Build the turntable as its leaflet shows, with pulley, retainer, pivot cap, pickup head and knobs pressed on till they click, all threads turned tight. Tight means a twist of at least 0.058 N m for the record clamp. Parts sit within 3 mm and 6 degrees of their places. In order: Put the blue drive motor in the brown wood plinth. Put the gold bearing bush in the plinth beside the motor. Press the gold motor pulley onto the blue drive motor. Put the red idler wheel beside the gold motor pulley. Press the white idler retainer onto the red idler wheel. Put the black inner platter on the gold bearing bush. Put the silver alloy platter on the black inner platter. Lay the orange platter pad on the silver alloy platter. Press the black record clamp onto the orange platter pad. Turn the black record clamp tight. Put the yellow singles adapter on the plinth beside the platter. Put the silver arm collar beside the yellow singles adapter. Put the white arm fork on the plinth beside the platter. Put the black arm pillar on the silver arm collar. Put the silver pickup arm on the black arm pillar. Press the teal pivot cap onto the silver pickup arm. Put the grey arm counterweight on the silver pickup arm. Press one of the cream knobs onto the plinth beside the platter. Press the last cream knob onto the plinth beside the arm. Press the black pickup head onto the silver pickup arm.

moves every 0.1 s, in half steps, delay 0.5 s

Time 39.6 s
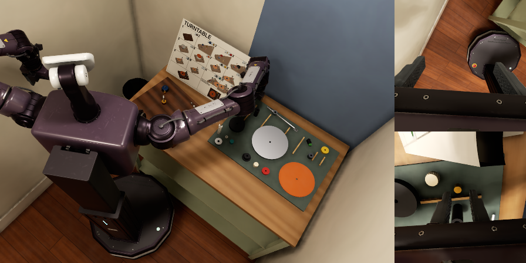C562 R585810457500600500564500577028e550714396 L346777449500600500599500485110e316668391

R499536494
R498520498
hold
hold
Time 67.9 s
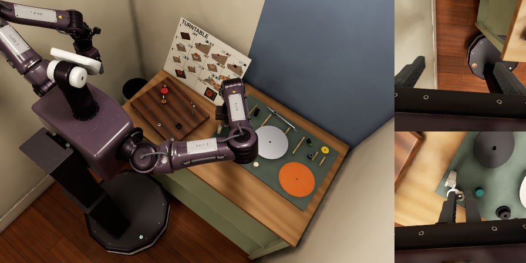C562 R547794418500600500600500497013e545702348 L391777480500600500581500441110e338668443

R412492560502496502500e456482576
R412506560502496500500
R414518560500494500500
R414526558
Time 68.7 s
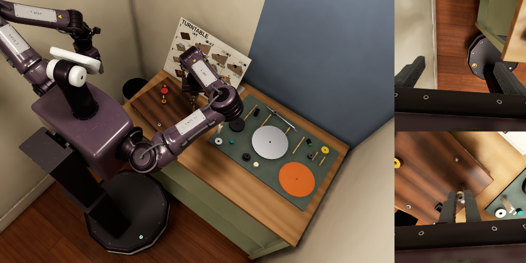C562 R509784445500600500600500503013e531691379 L391777481500600500581500441110e338668443

R439522541
R460514526500498502500
R482506510
R496500501
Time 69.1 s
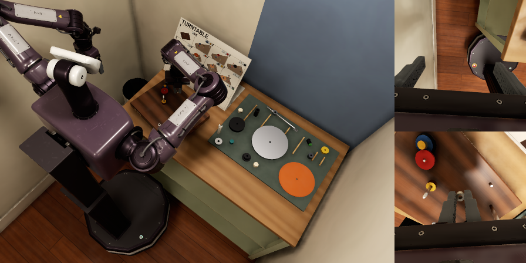C562 R490791459500600499600500507013e519696395 L391778481500600500581500441110e338668443

R501498496502500500500
hold
hold
R500498498
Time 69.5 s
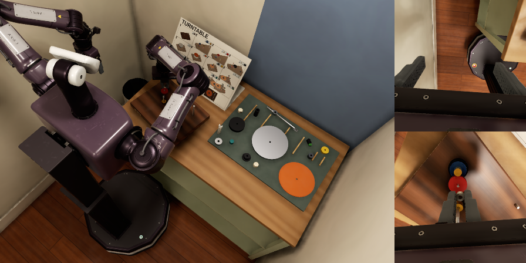C562 R476796469500600499600500509013e506700405 L391778481500600500581500441110e338668443

hold
hold
hold
hold
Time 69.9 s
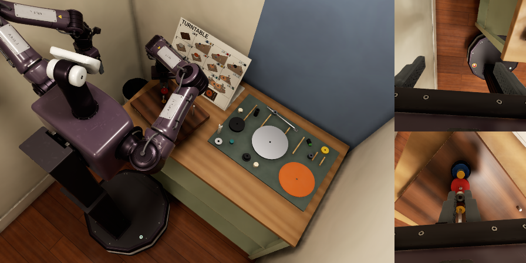C562 R475796469500600500600500509013e506701406 L391777480500600500580500441110e338668443

R501508494
R503520493
R503526493
R501526496
R502520498
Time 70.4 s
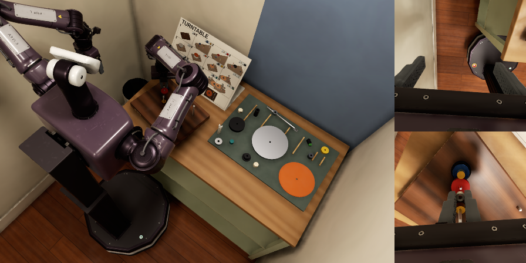C562 R475796469500600500600500509013e506701406 L391777481500600500581500441110e338668443

R499514496
R499510496
R500508498
R502506498
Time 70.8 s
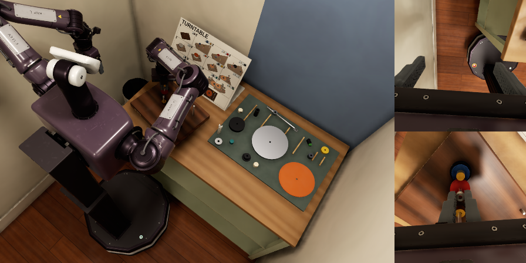C562 R476800469500600500600500509013e507703406 L391777481500600500581500441110e338668443

hold
hold
R501506496
R501512496
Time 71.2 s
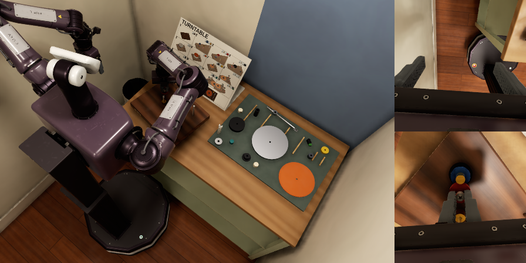C562 R476804469500600500600500509013e506705407 L391777481500600500581500441110e338668443

R501518496
R501522496
R501522496
hold
hold
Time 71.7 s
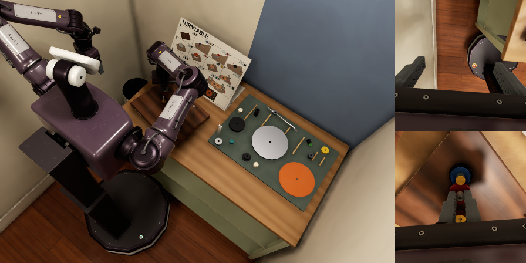C562 R476804469500600500600500509013e506706407 L391777480500600500581500441110e338668443

R501510496
R501500496498500500510
R501498496
hold
R501498496502500500500
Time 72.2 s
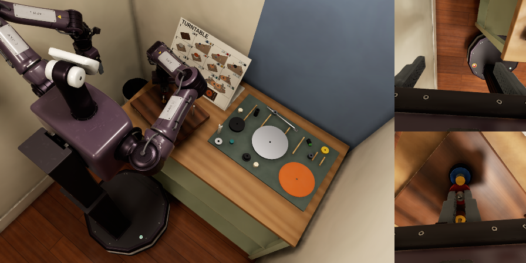C562 R476804469500600500600500509013e506706407 L391777480500600500581500441110e338668443

hold
hold
R500492498500500500540
R505470495500500500540
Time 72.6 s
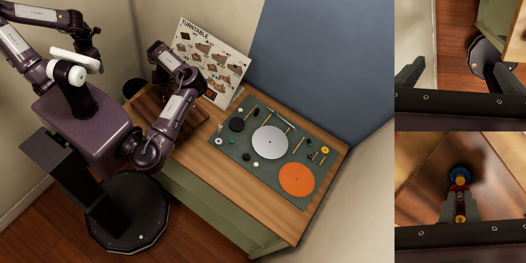C562 R476804469500600499600500509013e506706407 L391778481500600500581500441110e338668443

R517448491500500500540e509462486
R545438479500500500540e528458474
R569440468500500500528e545462461
R586454461e552468453
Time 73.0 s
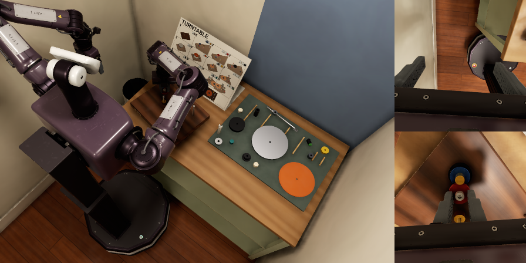C562 R476804469500600500600500509023e506706407 L391777481500600500581500441110e338668443

R594468459
R596480459
R596486459
R596486459
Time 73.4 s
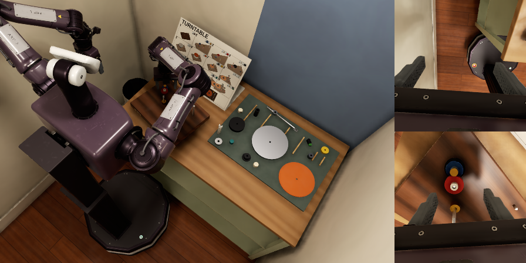C562 R480795467500600500600500509080e510699403 L391778481500600500581500441110e338668443

R596486459e533486453
R596488459
R596492459
R592514459
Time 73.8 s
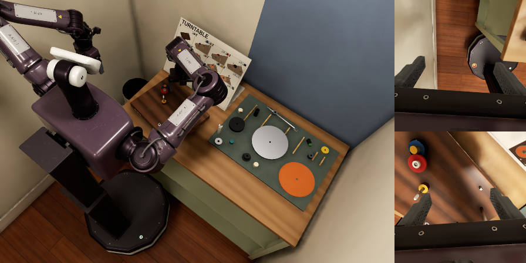C562 R500787459500600500600500509094e522694391 L391777480500600500580500441110e338668443

R586536463
R582552463
R582556463
R582556463e521544484
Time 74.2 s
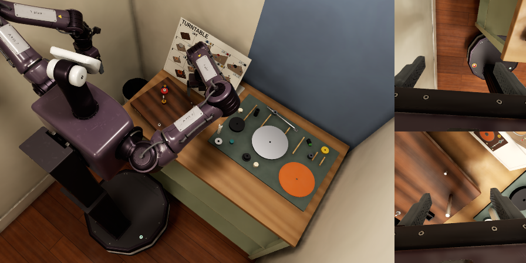C562 R521785450499600500600501509094e531691380 L391777481500600500581500441110e338668443

R579554466e521554484
R577554467
R573550467
R554538475e506538499
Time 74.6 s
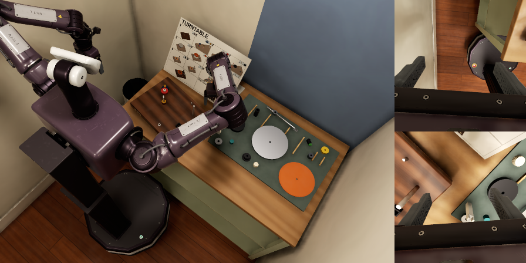C562 R540791442499600500600501509094e537695372 L391777481500600500581500441110e338668443

R537526482e506532497
R518512490
hold
R498498498500500498500
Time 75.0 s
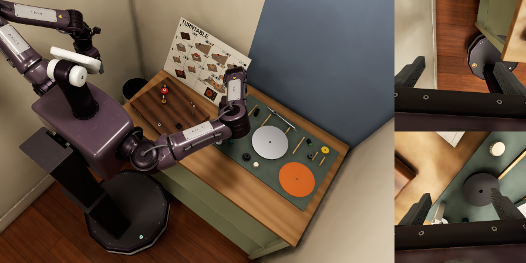C562 R558804435499600499600501509094e541705368 L391777480500600500581500441110e338668443

hold
R498502498
R497518496
R499536496
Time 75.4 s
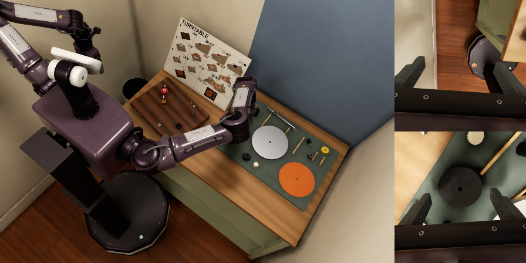C562 R568810431499600500600501509094e542711367 L392777480500600500581500441110e338668443

R500540498
R500534498
R500518498
hold
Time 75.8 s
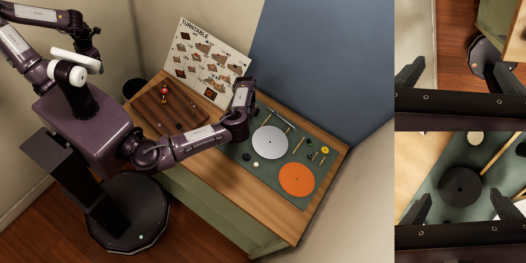C562 R567811431500600499600500509094e542711367 L391777480500600500581500441110e338668443

R498498498
R498498498502500500475
hold
hold
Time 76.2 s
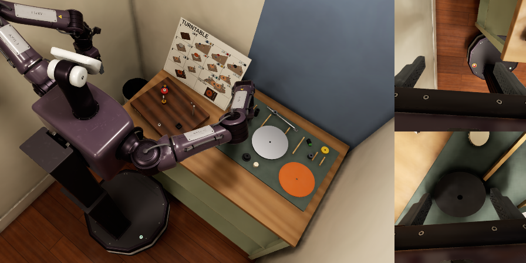C562 R567819431500600499600500509094e542715369 L391777481500600500581500441110e338668443

hold
hold
hold
hold
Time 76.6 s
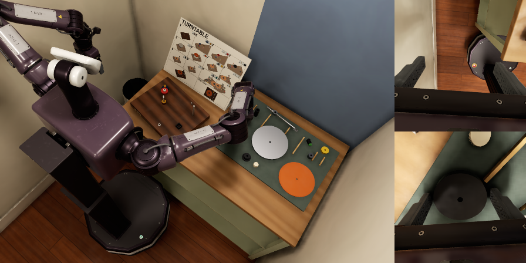C562 R567819431500600500600500509094e542716369 L391777480500600500581500441110e338668443

hold
hold
hold
R494470499500498498500
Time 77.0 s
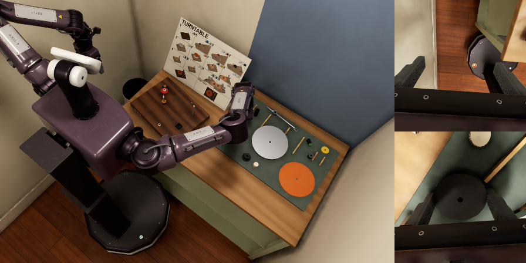C562 R567819431500600500600500509079e542716369 L391777481500600500581500441110e338668443

R484442501
R459430510500496500500
R434430517500492502500e494460503
R421432522500490500500
R417436524500490500500
R415440525498490500500
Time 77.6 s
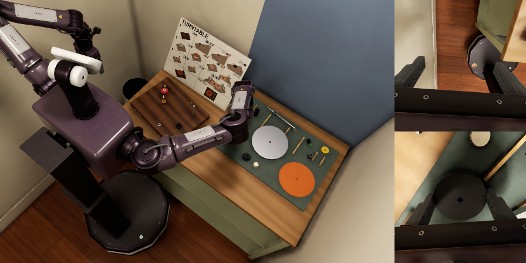C562 R567815432501600500600499510079e542714368 L392777481500600500581500441110e338668443

R415440525498490502500
R417440524500490502500e478460525
R415442523500490500500e471450530
R411456524500490500500e469462537
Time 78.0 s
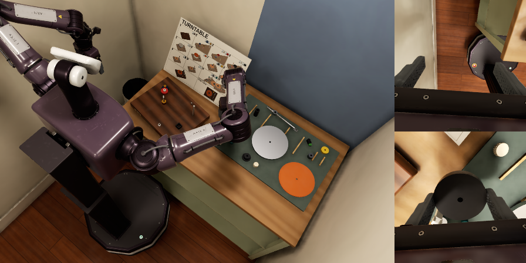C562 R552801436501600500599499516079e542706366 L391777480500600500581500441110e338668443

R405474527500490500500e463466542
R401490528500488502500e463478548
R400498528500488502500e463492552
R400502528500488500500
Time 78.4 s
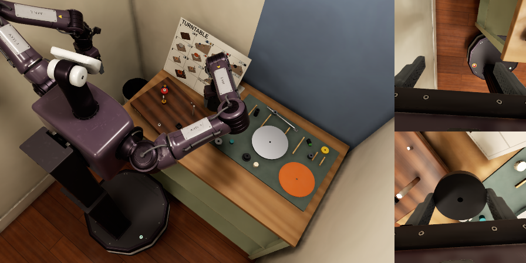C562 R534788442501600500597499523079e539698370 L391777481500600500581500441110e338668443

R401502528500488500500
R400502528500488502500
R401504528502488502500
R405504527502488500500e443504552
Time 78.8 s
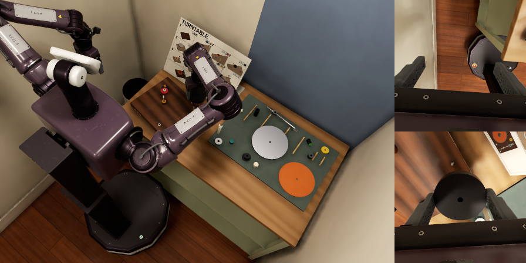C562 R513783448501600500595499531079e532691378 L391777481500600500581500441110e338668443

R411504524500490500500e440504548
R430502518500492500500e452506536
R451502512e466506525
R476500505500498502500
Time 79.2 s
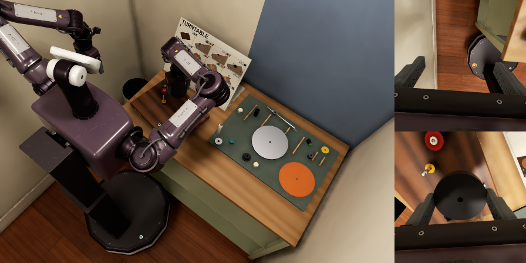C562 R491784455501600500592500540079e523691390 L391778481500600500581500441110e338668443

hold
hold
hold
hold
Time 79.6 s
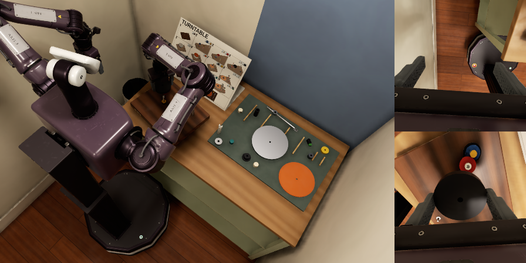C562 R473785461501600500589499546079e511692400 L391778481500600500581500441110e338668443

hold
hold
hold
hold
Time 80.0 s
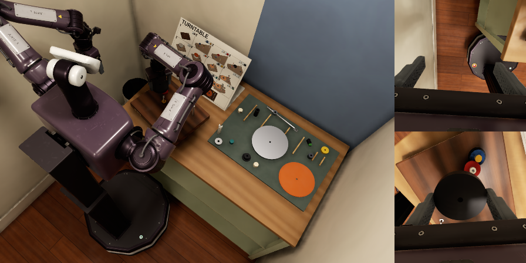C562 R472785461500600500589500546079e509693401 L391777481500600500580500441110e338668443

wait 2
R517512470
R528528448
R522532457
R507526482
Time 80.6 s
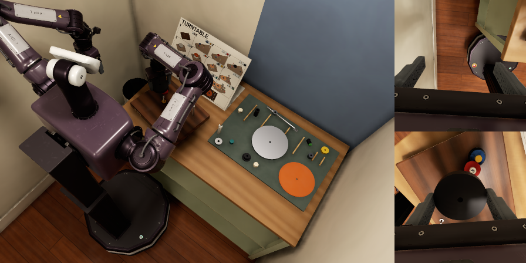C562 R472785461500600500589500546079e509693401 L391777481500600500581500441110e338668443

R499520496
R498514500
R500512498
R501510496
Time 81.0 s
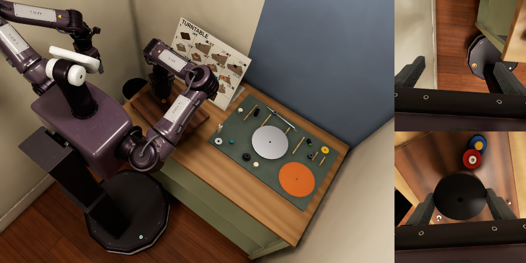C562 R475789455500600500589500546079e515694398 L391777481500600500581500441110e338668443

hold
hold
hold
hold
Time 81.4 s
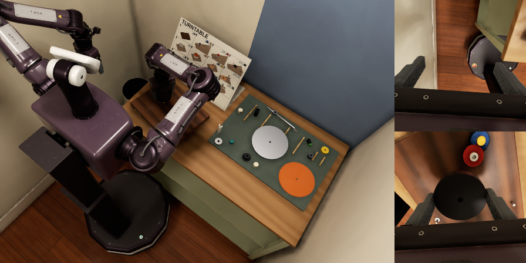C562 R475794455500600500589500546079e516697398 L391778481500600500581500441110e338668443

R500516498
R500536498e494516509
R499542496
R502536498502500500500
R502526498
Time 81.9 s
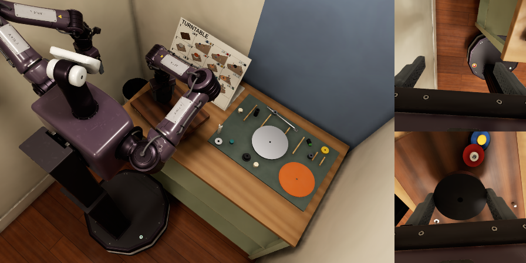C562 R476795454500600500589500546079e516698399 L391777481500600500580500441110e338668443

R501518496
R499508496
R499502496
hold
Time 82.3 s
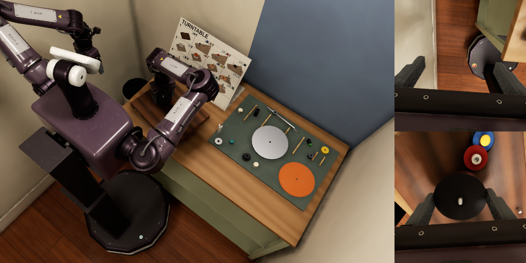C562 R475801454500600499589500546079e515701400 L391778481500600500581500441110e338668443

hold
R502500498500500500510
hold
hold
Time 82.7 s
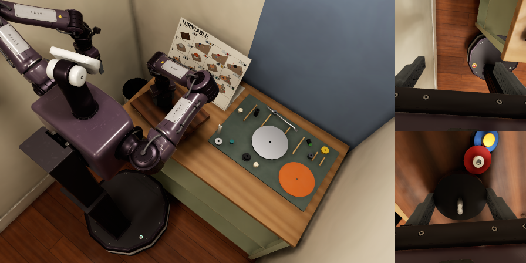C562 R476806454500600500589500546079e515703401 L391777481500600500581500441110e338668443

hold
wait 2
R499484496
R499458496
R500434498
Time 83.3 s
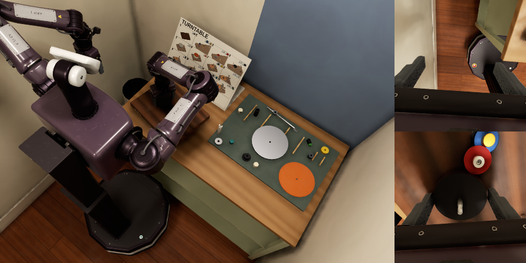C562 R476806454500600500589500546089e515703401 L391777481500600500581500441110e338668443

R502418498e497454486
R501424496e495456487
R500440498
R500464498
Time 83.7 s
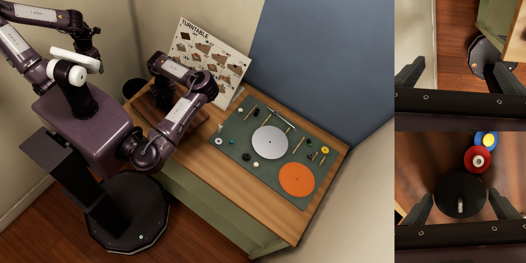C562 R475804454500600500589500547089e515703401 L391777481500600500581500441110e338668443

hold
hold
R501500496
hold
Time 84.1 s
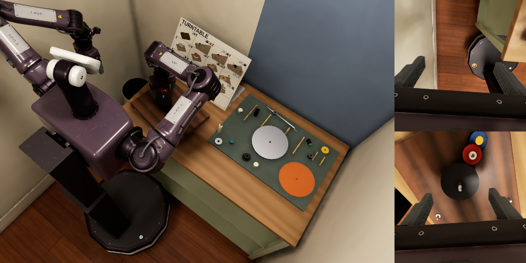C562 R475788454500600500589499546089e516694397 L391777480500600500580500441110e338668443

B500498500
B500491499
B501482497
B502472495
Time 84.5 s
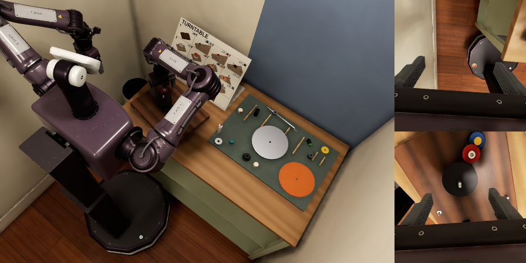C562 R475785454500600500589500546089e516692396 L391777481500600500581500441110e338668443

B502463493
B503454492
B503448491
B503443491
B503438490
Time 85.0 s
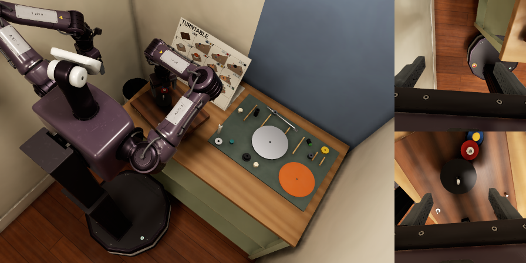C562 R478785452501600500589499546089e519692394 L394778479500600500580499440110e341668441

B503435489
B503433489
B504433489
B504433489
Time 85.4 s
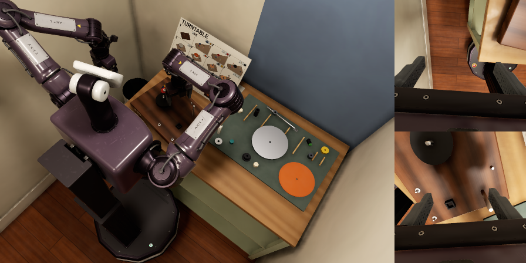C562 R497785440500600500590500544089e536692380 L414777468500600500579500438110e360668432

B503435489
B503439490
B503444490
B503450491
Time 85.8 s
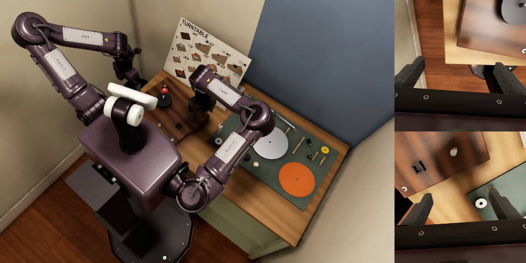C562 R523785421500600500591500541089e560692361 L441777453500600500577500436110e385668418

B503457493
B502465494
B501474495
B501483497
